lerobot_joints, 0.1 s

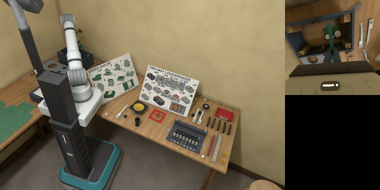R joints -35 50 73 0 57 50, 600 377 998, -1 0 -100, -27 -96 1, 8. Torso joints 599. Base. Camera -832 -686 2012, 71 19 -68, 31 -95 5
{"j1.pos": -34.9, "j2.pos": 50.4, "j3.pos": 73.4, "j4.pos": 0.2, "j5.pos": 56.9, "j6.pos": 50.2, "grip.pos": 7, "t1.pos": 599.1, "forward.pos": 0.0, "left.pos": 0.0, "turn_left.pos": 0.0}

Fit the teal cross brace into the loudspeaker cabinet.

{"j1.pos": -36.5, "j2.pos": 58.4, "j3.pos": 60.2, "j4.pos": 0.2, "j5.pos": 61.5, "j6.pos": 48.6, "grip.pos": 0, "t1.pos": 599.1, "forward.pos": 0.0, "left.pos": 0.0, "turn_left.pos": 0.0}
